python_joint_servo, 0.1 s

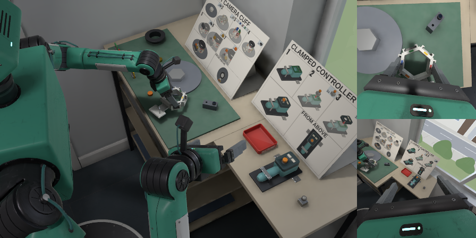R joints 41 40 -12 142 -119 88 -4, 498 -175 1315, 70 54 -47, 72 -56 42, 110. L joints 2 51 -16 118 38 -78 30, 505 375 931, 39 -1 -92, -4 -100 0, 83. Torso joints 780. Base. Camera 310 -667 2023, 13 64 -76, 97 -25 -4
right.servo_j([0.720, 0.697, -0.204, 2.474, -2.080, 1.544, -0.078])
right.gripper.move(0.110)
left.servo_j([0.040, 0.892, -0.281, 2.061, 0.669, -1.360, 0.522])
left.gripper.move(0.083)
torso.move(0.780)
base.move(0.000, 0.000, 0.000)

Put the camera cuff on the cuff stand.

left.servo_j([0.043, 0.980, -0.221, 2.003, 0.819, -1.303, 0.379])
left.gripper.move(0.070)
